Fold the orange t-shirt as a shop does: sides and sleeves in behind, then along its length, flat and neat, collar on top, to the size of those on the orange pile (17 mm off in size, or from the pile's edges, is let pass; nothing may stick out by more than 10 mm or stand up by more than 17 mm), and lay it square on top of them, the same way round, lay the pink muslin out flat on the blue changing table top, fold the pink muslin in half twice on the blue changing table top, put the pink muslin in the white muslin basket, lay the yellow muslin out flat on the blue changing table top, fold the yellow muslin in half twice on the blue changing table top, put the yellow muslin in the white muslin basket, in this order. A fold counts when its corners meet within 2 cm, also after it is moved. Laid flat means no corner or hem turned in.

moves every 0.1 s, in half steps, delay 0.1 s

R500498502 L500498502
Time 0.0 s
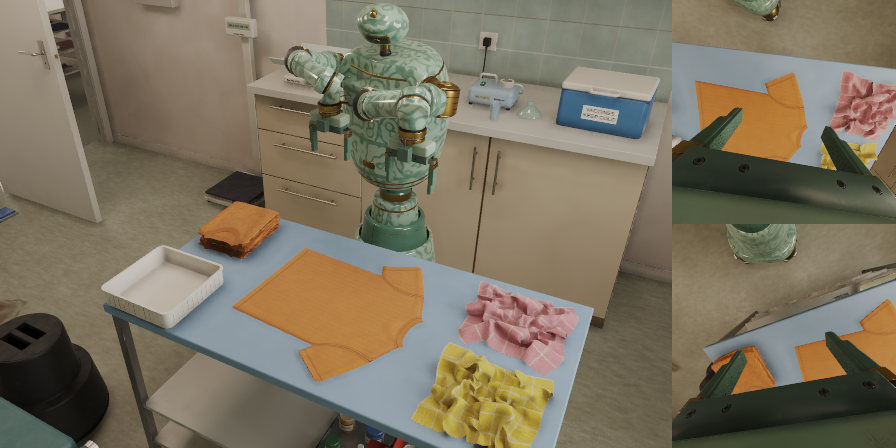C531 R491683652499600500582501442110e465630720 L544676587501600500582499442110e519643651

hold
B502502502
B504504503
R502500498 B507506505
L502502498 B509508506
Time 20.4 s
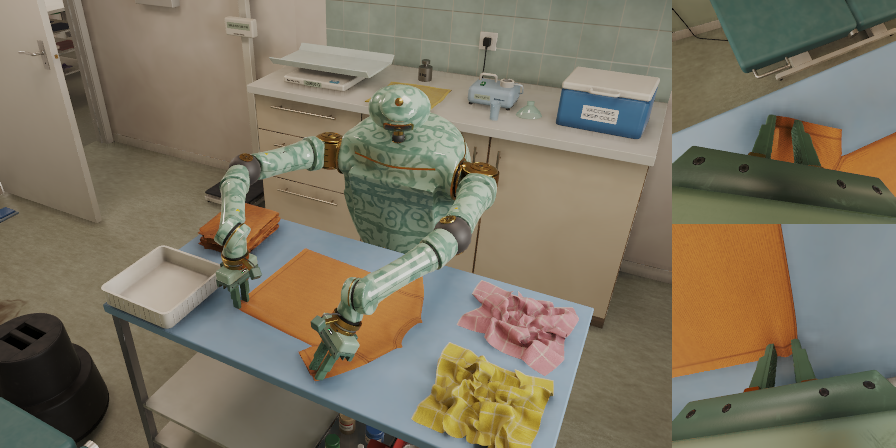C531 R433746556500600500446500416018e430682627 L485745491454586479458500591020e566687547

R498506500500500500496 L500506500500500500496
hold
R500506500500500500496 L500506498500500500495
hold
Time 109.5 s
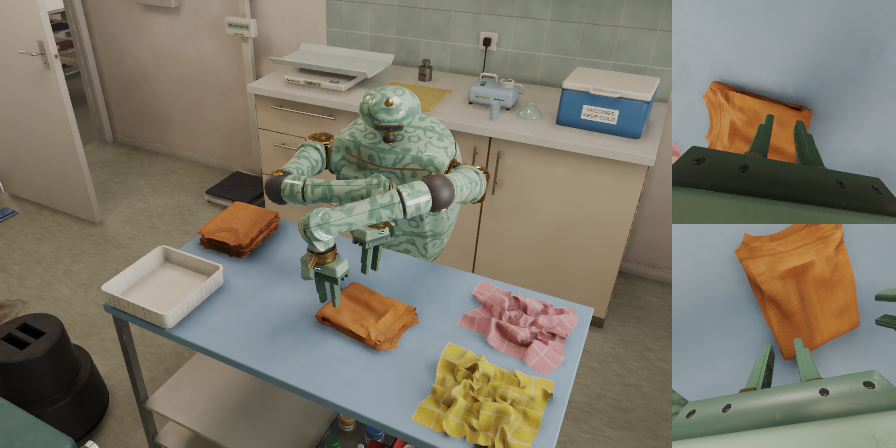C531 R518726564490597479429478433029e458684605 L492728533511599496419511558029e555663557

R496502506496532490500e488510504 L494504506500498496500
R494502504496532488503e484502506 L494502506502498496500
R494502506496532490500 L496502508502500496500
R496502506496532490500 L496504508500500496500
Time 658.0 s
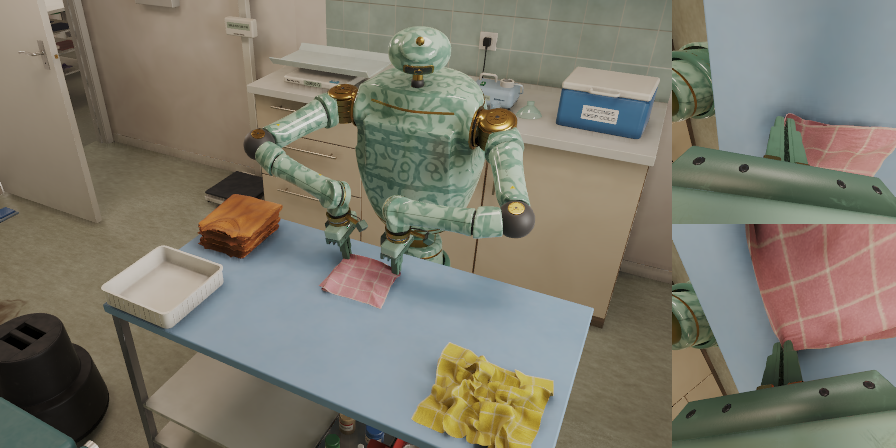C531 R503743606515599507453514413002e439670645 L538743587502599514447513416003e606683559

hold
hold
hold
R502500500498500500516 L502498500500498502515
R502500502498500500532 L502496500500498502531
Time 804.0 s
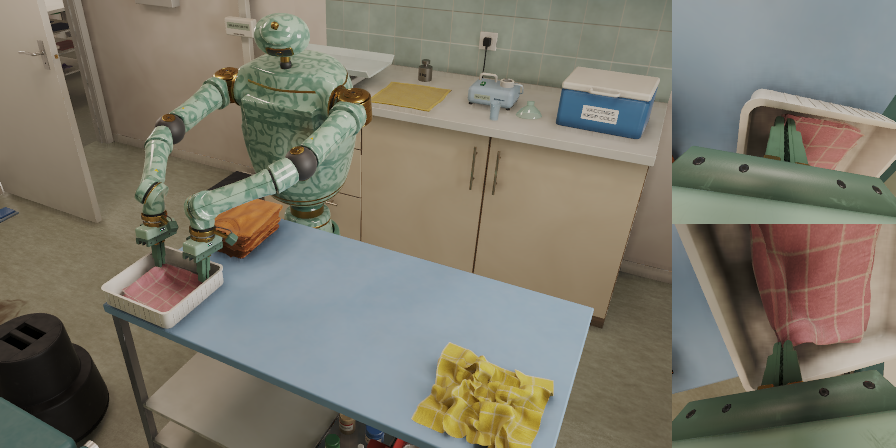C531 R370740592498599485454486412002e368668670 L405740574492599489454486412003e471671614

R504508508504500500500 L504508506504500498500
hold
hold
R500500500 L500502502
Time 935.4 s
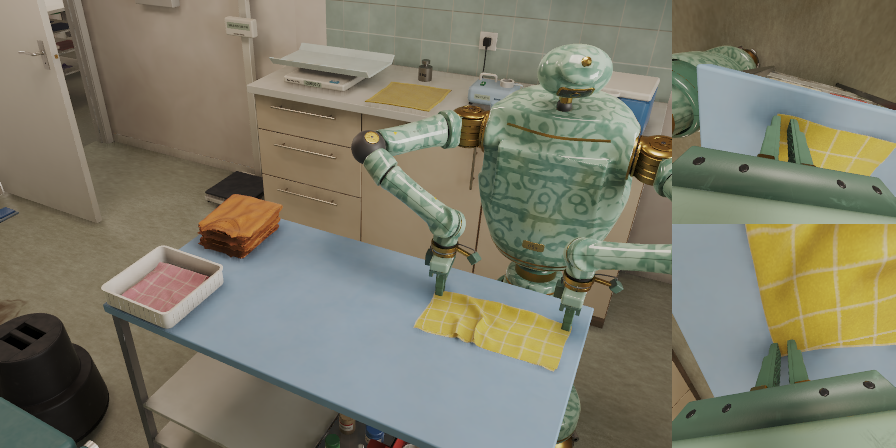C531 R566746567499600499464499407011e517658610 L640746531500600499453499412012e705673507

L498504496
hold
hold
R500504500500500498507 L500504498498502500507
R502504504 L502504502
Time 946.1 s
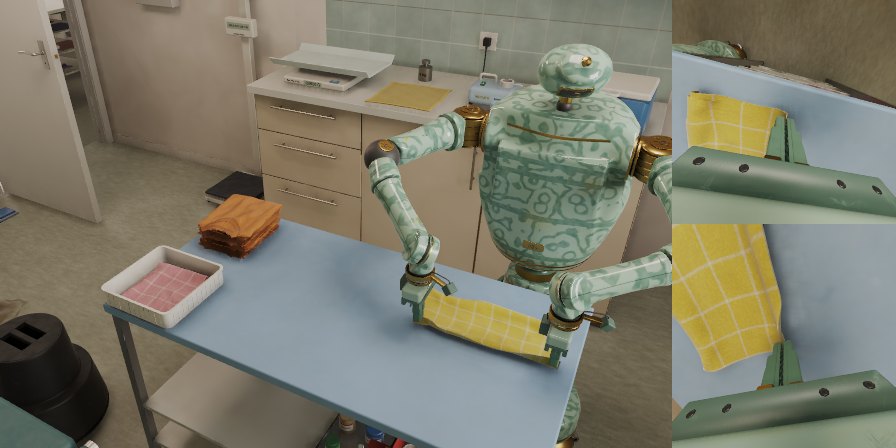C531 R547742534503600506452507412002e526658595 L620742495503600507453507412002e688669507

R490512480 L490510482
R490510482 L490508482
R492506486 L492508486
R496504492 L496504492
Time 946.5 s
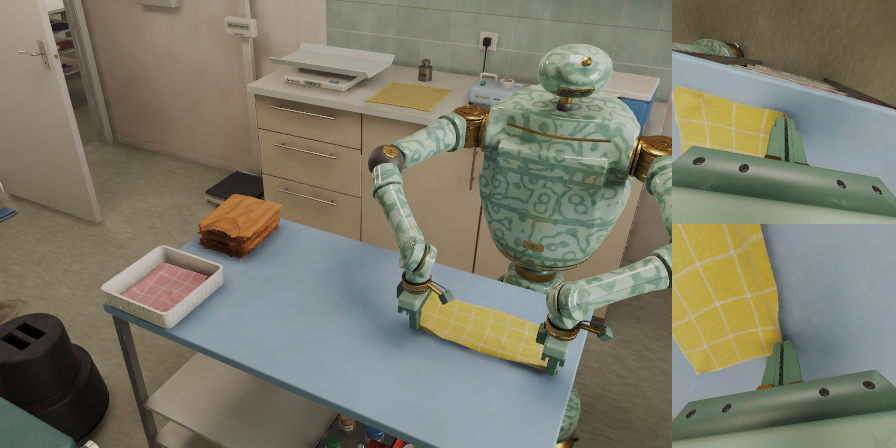C531 R545744530503600506452507412002e528660592 L618744491503600507453507412002e683671507

hold
hold
hold
R496498496500500498512 L498500496498500500512
R494498490500500498526 L496500490498500498526
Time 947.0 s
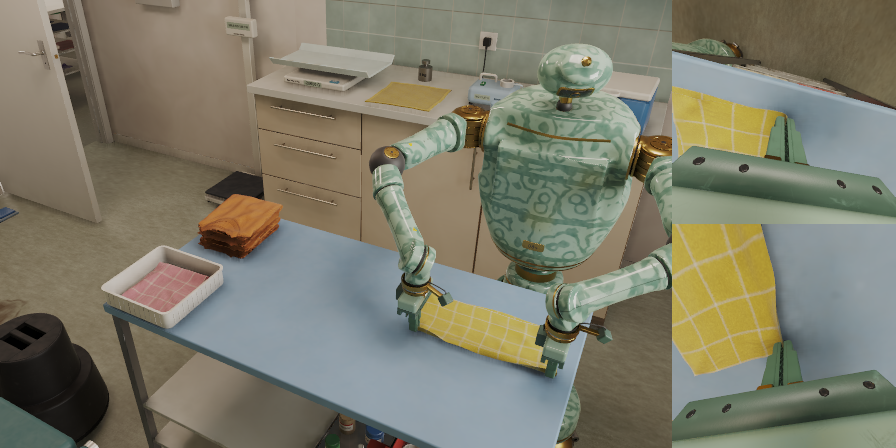C531 R545745529503600506452507412002e529661591 L617744490503600507453507412002e682671508

R494500488 L492498486
R492500486500500500510 L492498486500500500510
R492498488 L494498488
R494494488 L494496490
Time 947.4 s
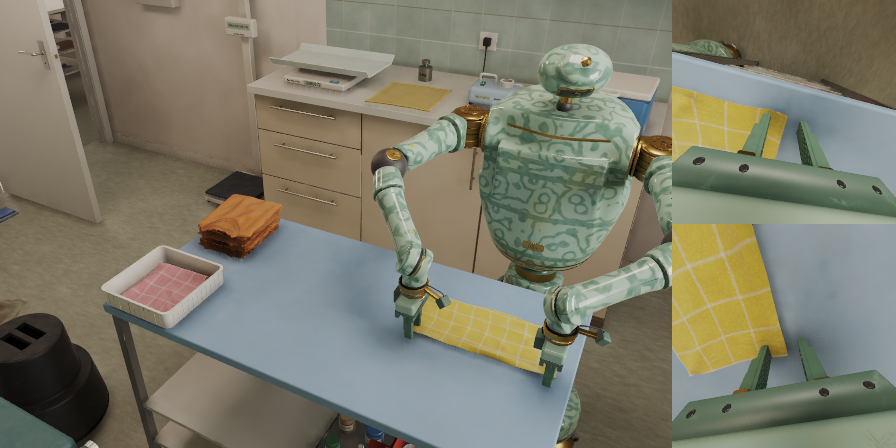C531 R543745527504600506452508412038e530662590 L616744487504600506453507412038e680671508

R496490490 L494490490
R496482490498502500500 L494482490500502500500
R500458498496512502500 L492460496500512502500
R506440506494524506500 L490442502500522502500
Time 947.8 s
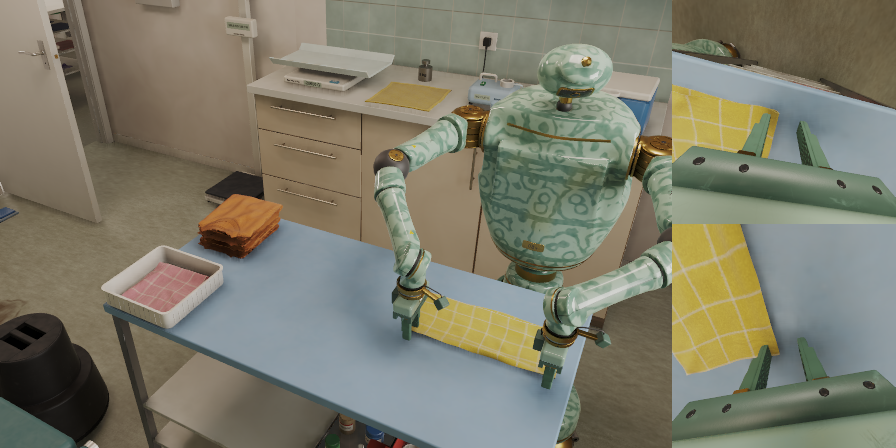C531 R542743524504600506452507413038e531661588 L615743485504600506452507412038e678670508

R516450514494530506500 L488450506500528502500
R524470522494532502500 L486472508502532502500
R532484530494532500500 L484486508502534502500
R538486538494534502500 L480488510502534502500
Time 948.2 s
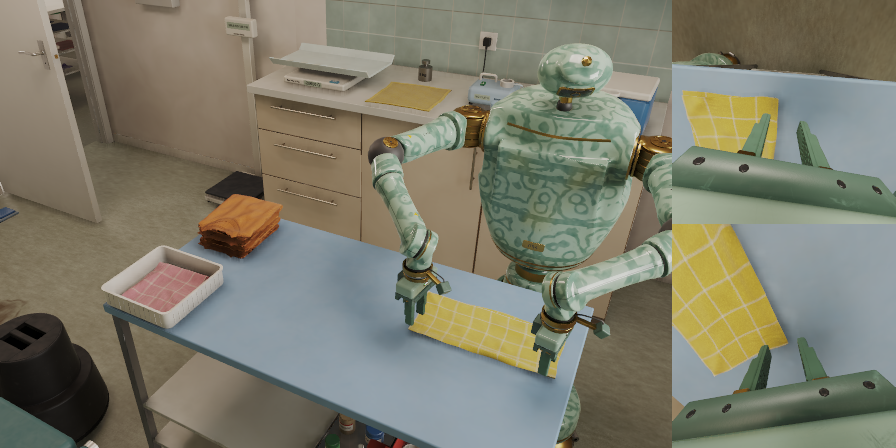C531 R545733527501600501435502424038e527655593 L612734486503600506436507423038e676664508

R546488546496534502500 L480490514502532502500
R550490550496534502500 L478492516502532502500
R550492548496534502500 L476494516502532502500
R548494548496534502500 L476494518502532502500
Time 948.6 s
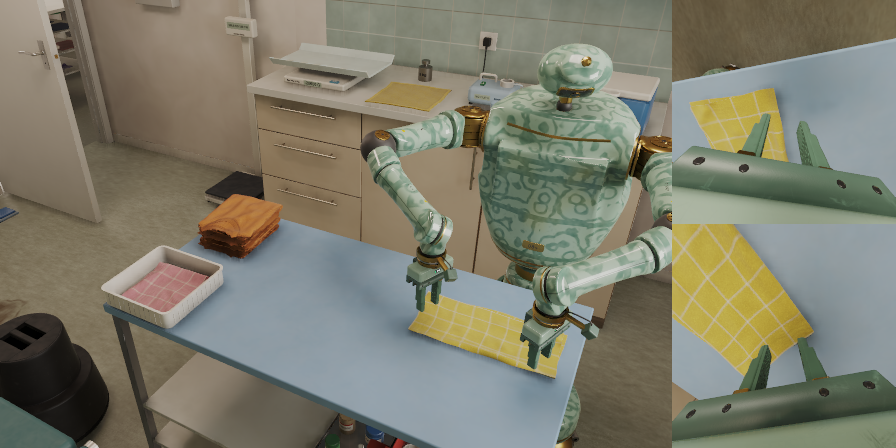C531 R555731537499600496417497445038e522652600 L607732489504600507418507444038e671662509

R546496544494534502500 L476494518500532502500
R544496540494534500497e496496508 L474496518500534502497
R540498532496534500500 L476498518502532502500
R538500524494534498500 L476498518502532502500
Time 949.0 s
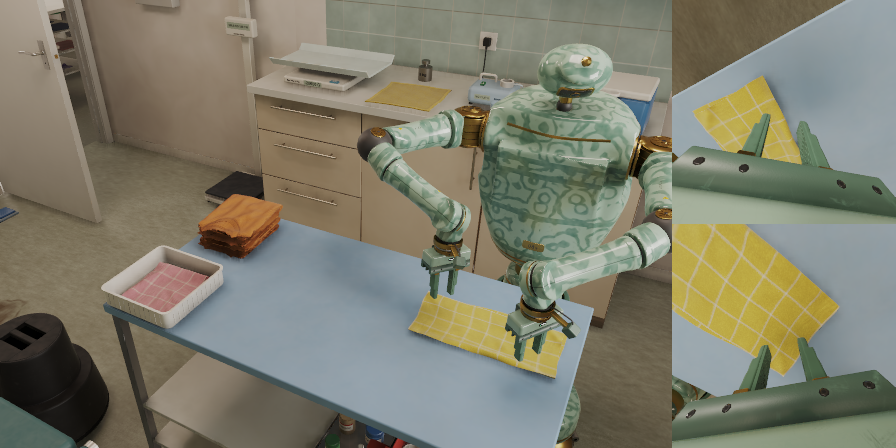C531 R564730545497600492407494464035e521652602 L602731492504600507407507463037e667662511

R542502516494532498500 L474500520502532504500
R544502512494534498500 L474502520502532504500
R546504508494534498500 L472502522502532502500
R550506504494534498500 L472502522502534502500
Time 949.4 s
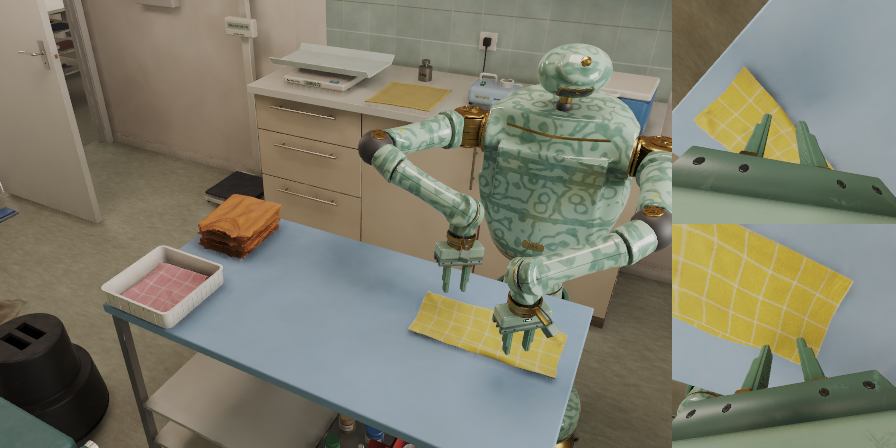C531 R572730549495599489401494488035e522654600 L597731496504600508401505486035e662662513

R550506500494534498500 L470504524502534502500
R552506498492532498500 L470506524502532504500
R552506494492532498500 L472508524502532504500
R550510494494532498500 L472508522502532502500
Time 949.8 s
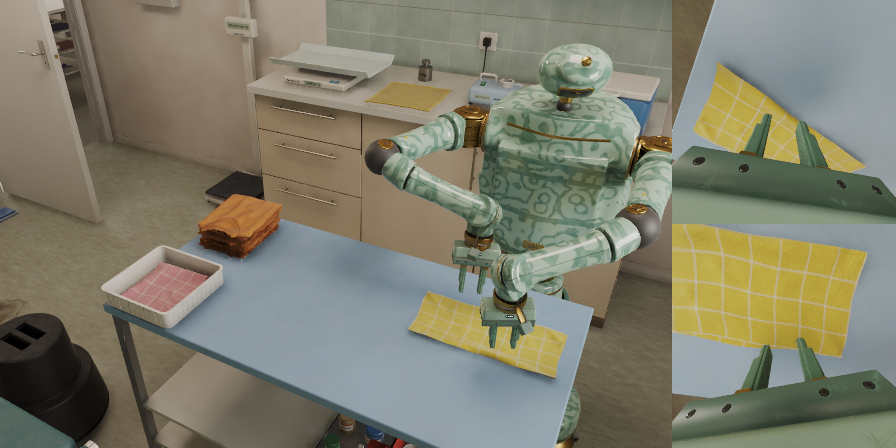C531 R583731549493599485401495513035e527658594 L590732500505600509401504511035e655662517

R548512492494534498500 L470510524502532502500
R548516492492532498500 L472512526502532504500
R546534488492528498500 L474524528502532504500
R542548488494524498500 L476534526500530504500
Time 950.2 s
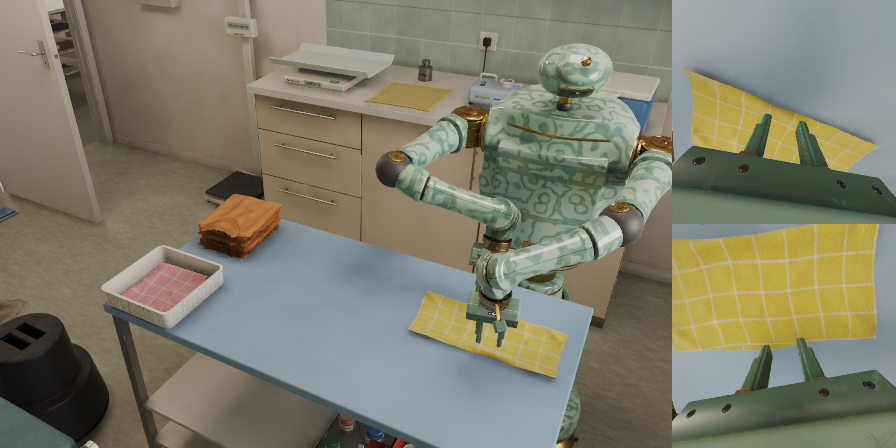C531 R593734547491598482407498537035e534663586 L584734505505599509406502534035e649664521

R526534494496514498500 L484524516500518502500
R510512498498506498500
hold
L502500500500500500500
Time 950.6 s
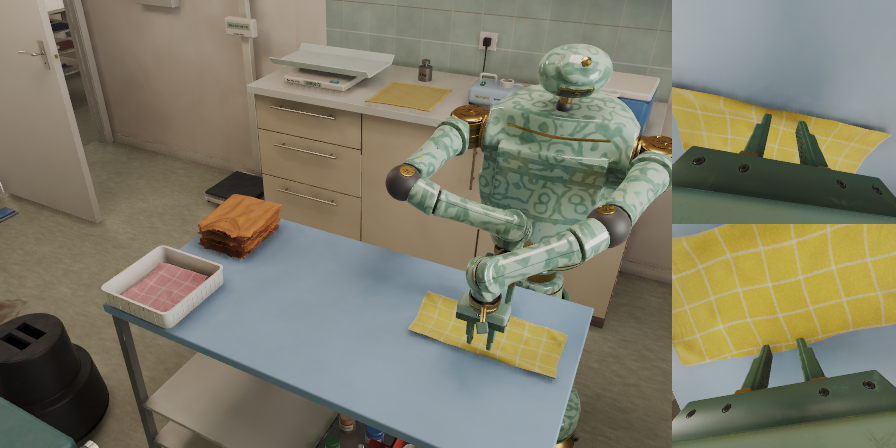C531 R599741545490597480412500548035e539670582 L581739509505599509412500547035e645667525

L500500500
hold
R500500502500498500500 L500498500
R502506500500496502500 L498502496504498498500
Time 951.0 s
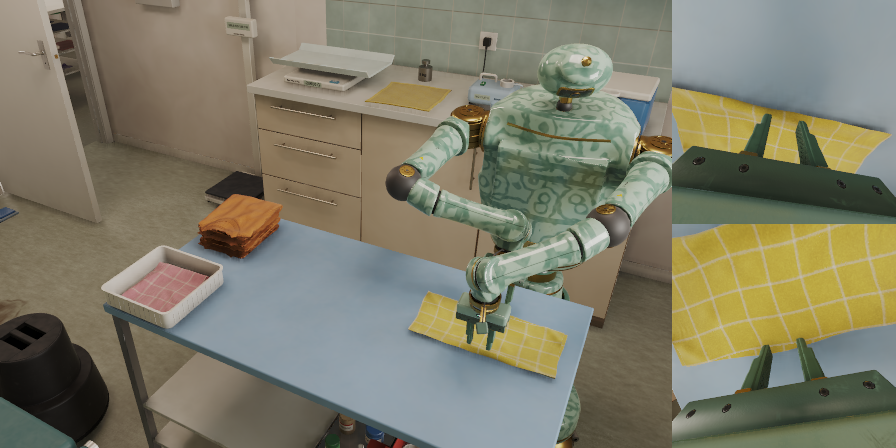C531 R599741545490597480412501548035e539670582 L581739509505599509412500547035e645667525

R504512500500494502500 L496508494508496496500
R502514500500494500500 L496510496508498498500
R500512502 L498510498
R500510500 L500510498500500500500
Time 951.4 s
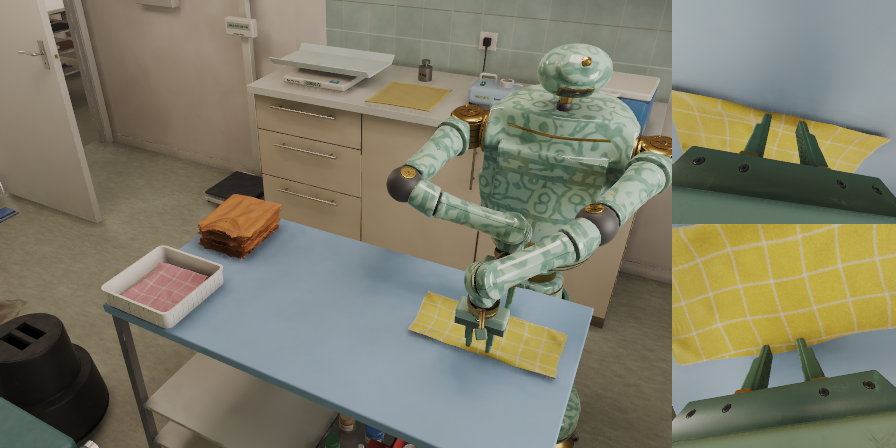C531 R599743545490597480411500545035e540671582 L580741508507599514411500546035e640669530

R502506500 L502508500
L502508502
R502500502 L504508504
L504508506
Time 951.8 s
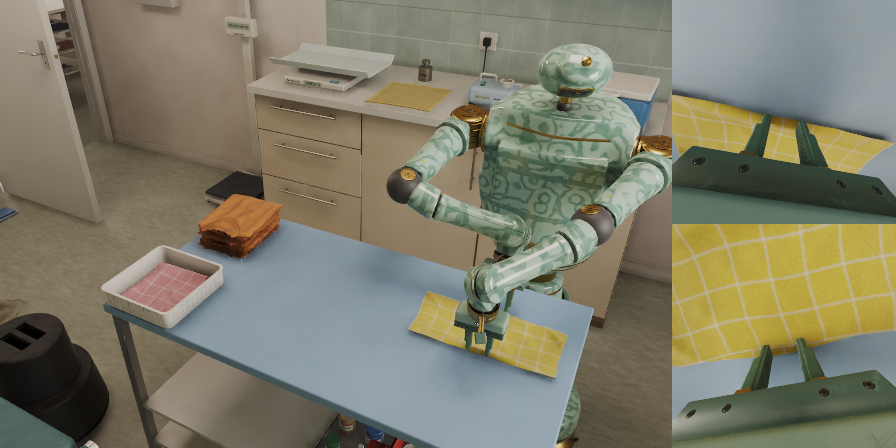C531 R599745545490597480410500544035e540672582 L580743508507599514411500546035e639671531

L502508506
R500500500 L502506506
hold
hold
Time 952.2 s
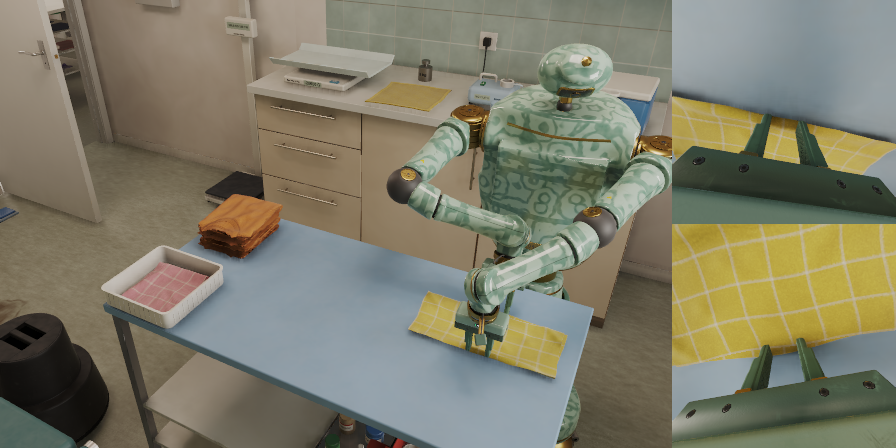C531 R600745545490597480410500544035e540672582 L581745509507599514411500546035e641672530

hold
L500502502
R500502500 L500504502
R500504500 L502506502
R500506500 L502506502
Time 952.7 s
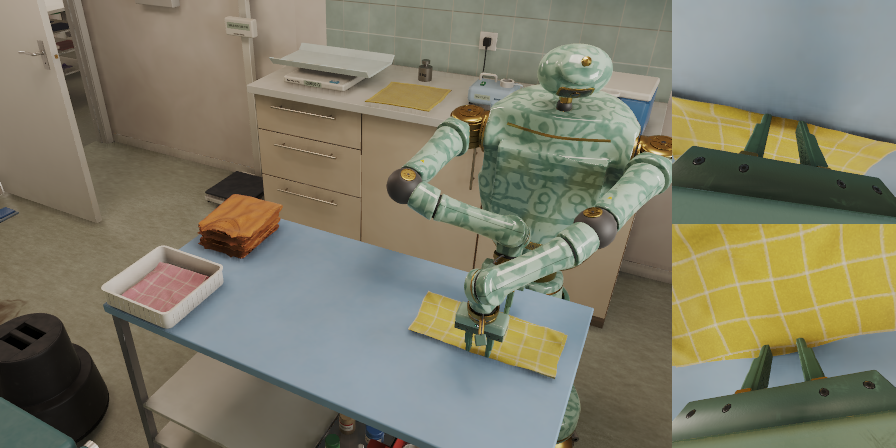C531 R599745545490597480410500544035e540672582 L581745509507599514411500546035e641672530

R500506500 L502506502
L500506500
hold
hold
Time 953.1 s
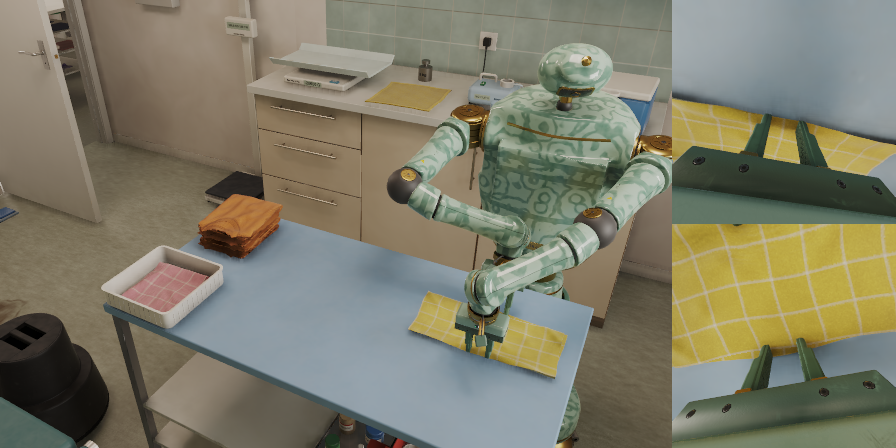C531 R599746545490597480410500544035e540672582 L581746509507599514411500546035e641672530

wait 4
L500506500500500500500
L500506500500500498500
hold
hold
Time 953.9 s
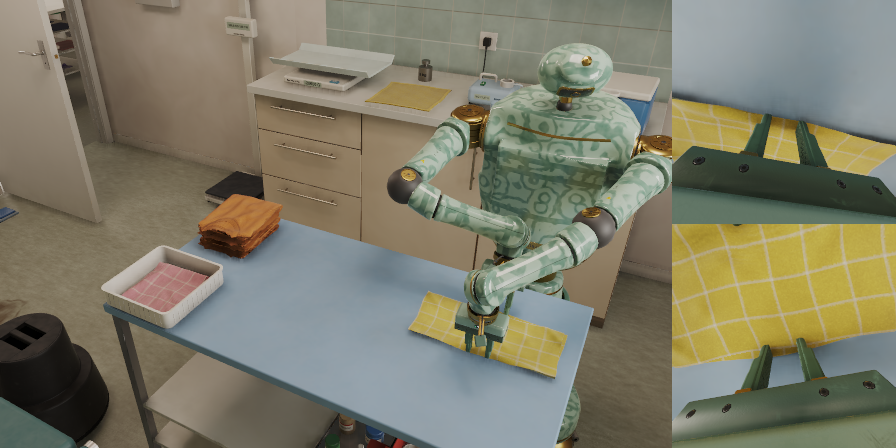C531 R599746545490597480410500544035e540672582 L581746509508599514411500546035e640673531

hold
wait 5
L500506500500500500500
hold
hold
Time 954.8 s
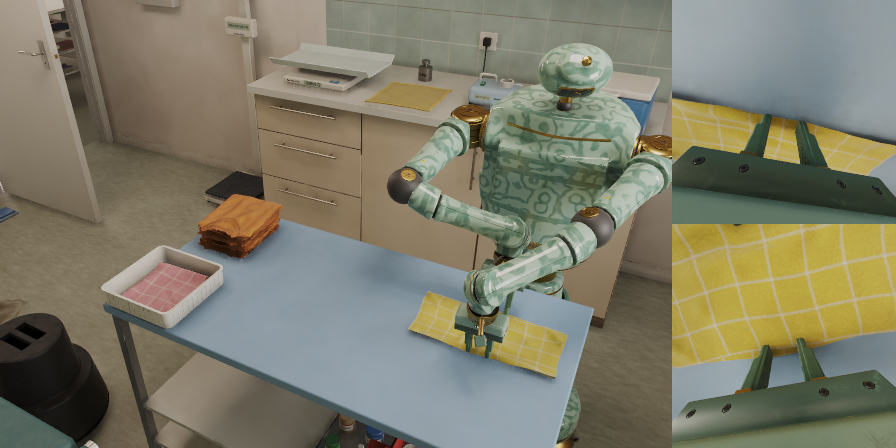C531 R599746545490597480410500544035e540672582 L581746509507599514411500546035e640673531

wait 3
R500504500500500500494 L500506500500500500494
hold
R500506500
hold
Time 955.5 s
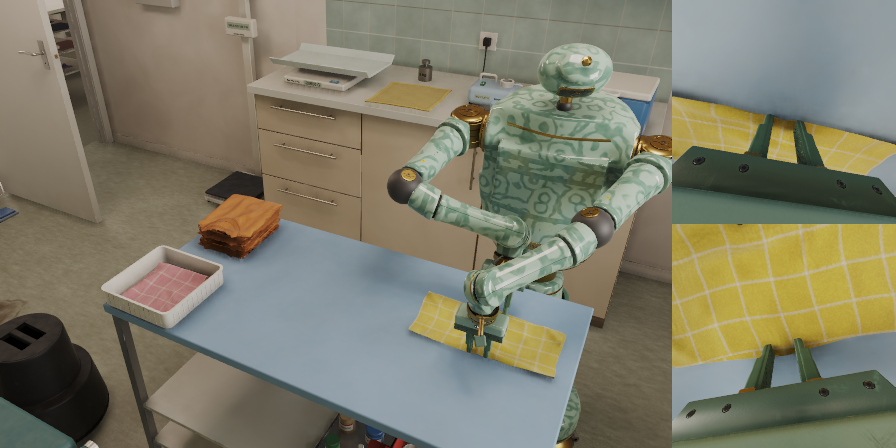C531 R599746545490597480410500544029e540672582 L581746509507599514411500546030e640673531

R500506500502500500495 L502506500500500500495
hold
hold
hold
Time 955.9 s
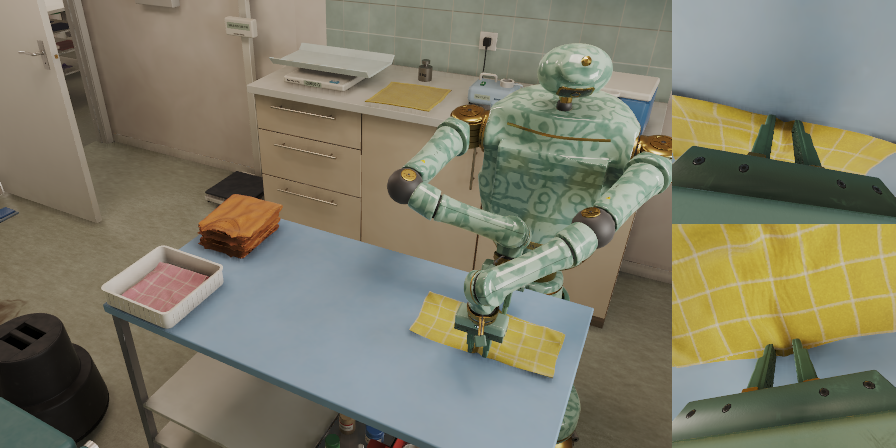C531 R599746545490598480410500544025e540672582 L581746509507599514411500546025e640673531

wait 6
R500506500500500500495 L502506500500500500496
hold
L502506502500500500497
hold
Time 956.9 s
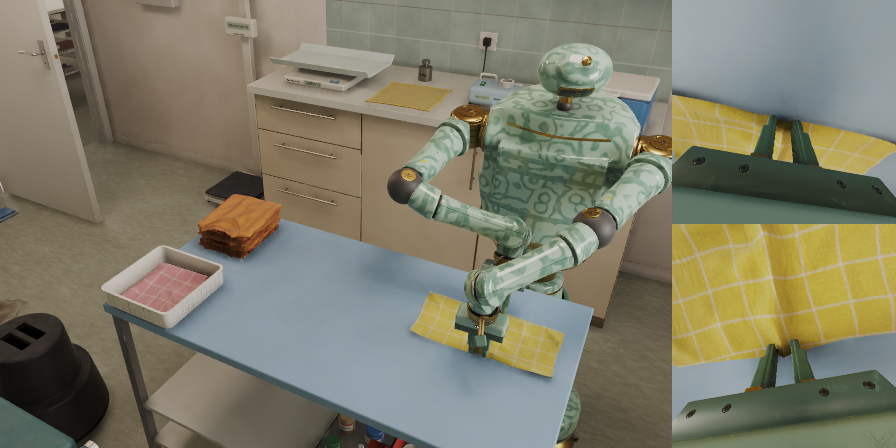C531 R600746545490597480410500544020e540672582 L581746509507599514411500546021e640672530

R498506500500500500495 L500506500500500500497
hold
L500506502500500500497
hold
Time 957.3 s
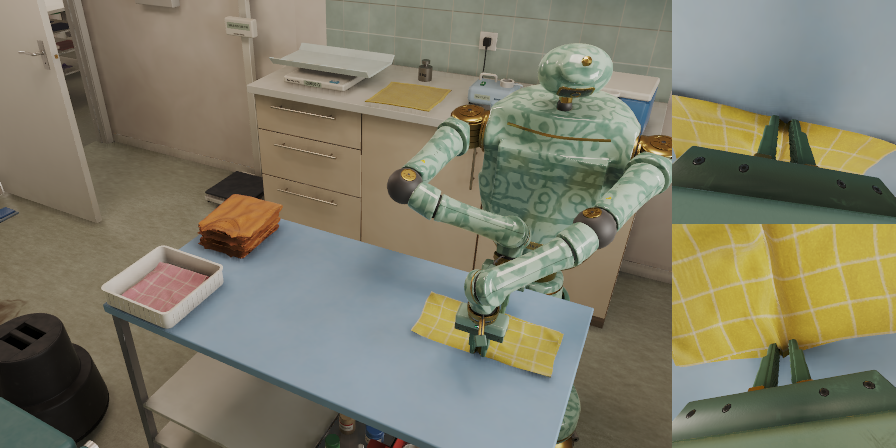C531 R600746545490597480410500544015e540672582 L581746509507599513411500546016e641672530

R500506500500500500495 L502508500500500498497
L502506500
R498506500500500500497 L502506500500500500497
hold
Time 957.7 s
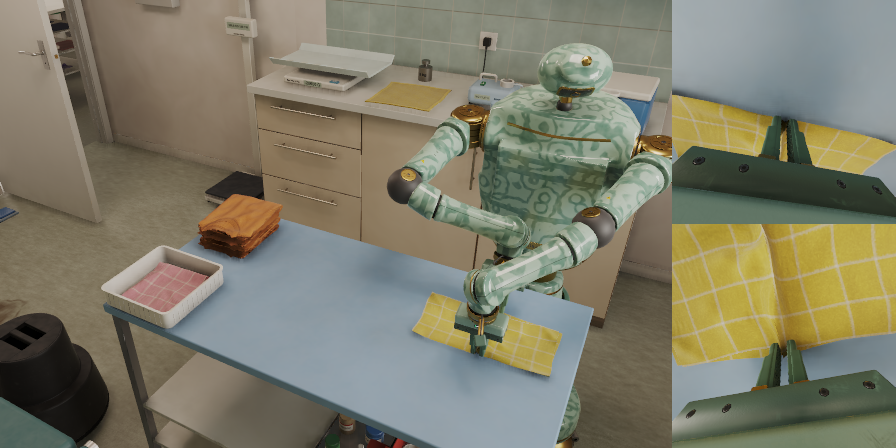C531 R600746545490597479410500544011e540672582 L581746509507599513411500546010e640672531

R500506500502502502494 L502506500500500500495
hold
R498506500500500500500
hold
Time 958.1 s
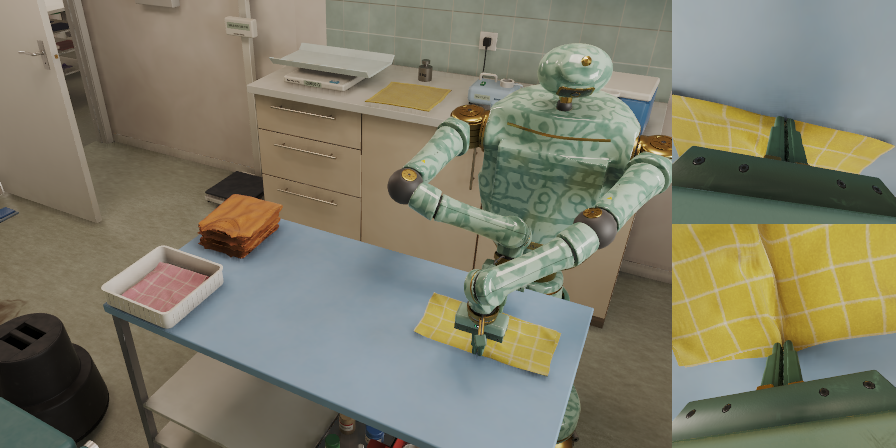C531 R600746545489597480411499545003e540672582 L581746509507599513411500546003e641672530

hold
hold
L502508500
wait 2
R500494500 L502496500502500498500
R500484500 L502486500
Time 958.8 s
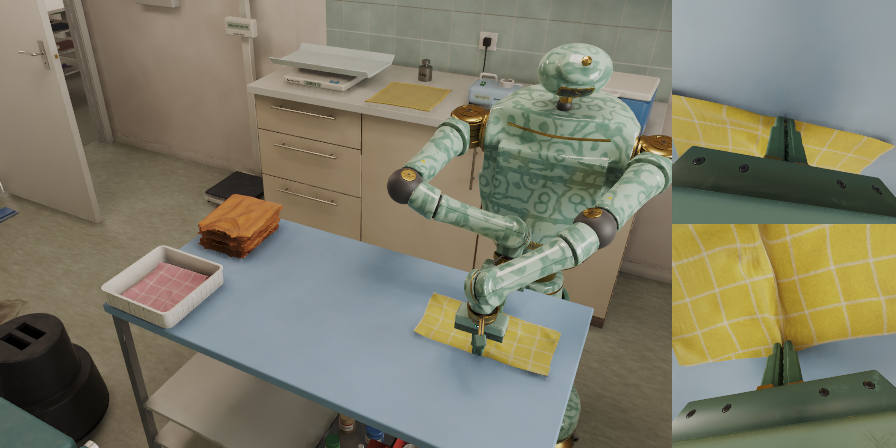C531 R600746545490597480410500544003e540672582 L581746509507599513411500546003e641672530

R500474500 L500476500
R500470502500500502500 L502470502
R500468502 L502466502
R502468500 L500466500
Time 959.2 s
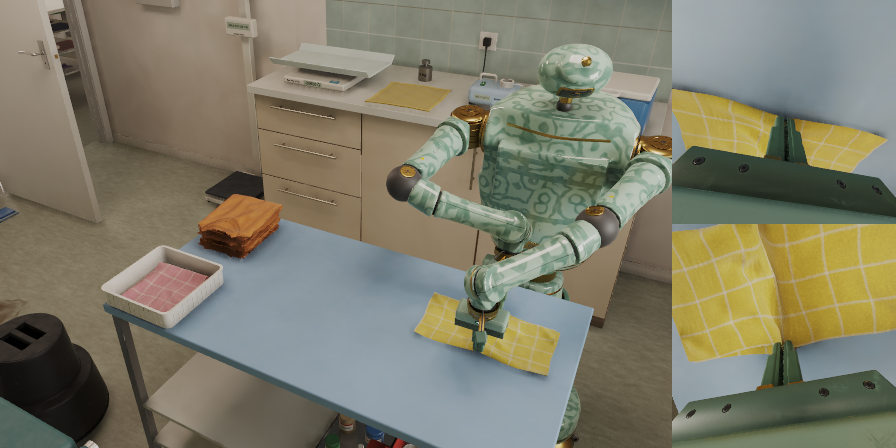C531 R599741545490597480410500545003e540669582 L581742509507599514411500546003e642670528

R500464500 L500466500
R500462502 L500462502
R500462502 L502460502
R502460500 L502458502
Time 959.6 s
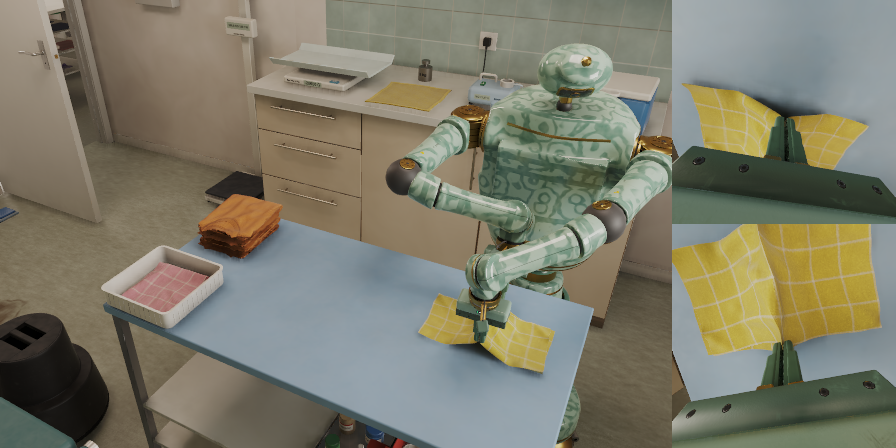C531 R599734545489597480410499545003e539664581 L581735509507599514411500546003e643665526

R502458500 L500458500502500498500
R500456500 L500456500
R500454500 L500454502
R502452502502500500500 L502452502
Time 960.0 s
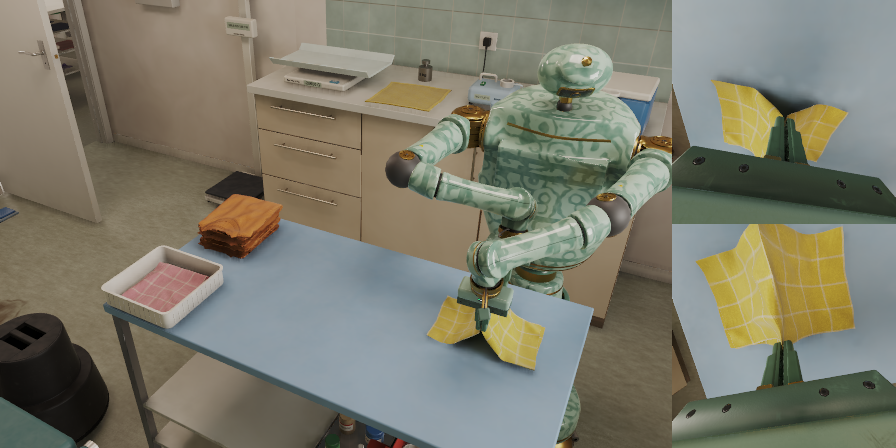C531 R599725545489597480410499545003e538659581 L581726509508599515411500546003e644660525

R502448500 L502448500
R500442500502498500500 L500442500498498500500
R498440502 L500438500
R498436502500496500500 L502436500500496500500
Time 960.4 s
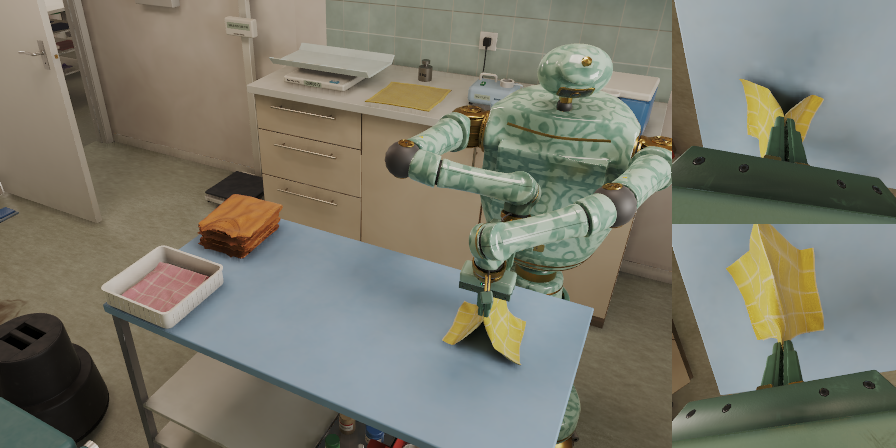C531 R599714545489598481410499544003e538652582 L581715509508599514411501545003e645653524

R498440500502496498500 L502438500500496500500
R498448500502496498500 L502446498498496502500
R496460500500494500500 L502460496498494502500
R496472500500490502500 L504474496498490500500
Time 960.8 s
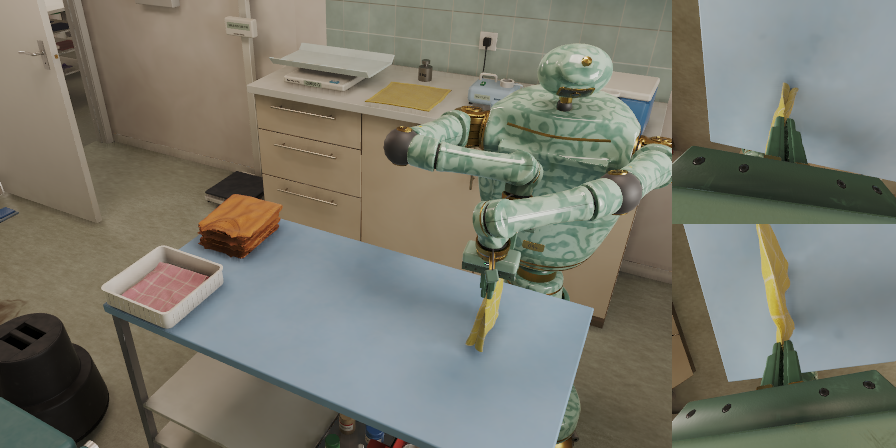C531 R599701545491598481409500542003e537644584 L581702508507599513410500543003e646645524

R492482498500482502500 L506484494498482500500
R486488496500476502500 L506488490498476502500
R482490494498472504500 L510490488496472504500
R478490494498472504500 L512490484496472504500
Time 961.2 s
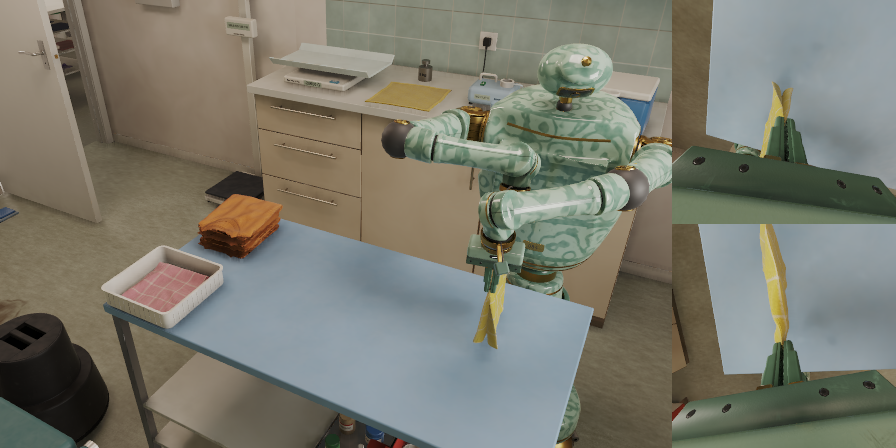C531 R597697544492598480405498530003e535641586 L582698507504599513405500531003e648643523

R474492492498472504500 L514490482496472504500
R470492490498472502500 L514492482498472502500
R466492488498470502500 L516494482498470502500
R466494486498470504500 L516494482496470502500
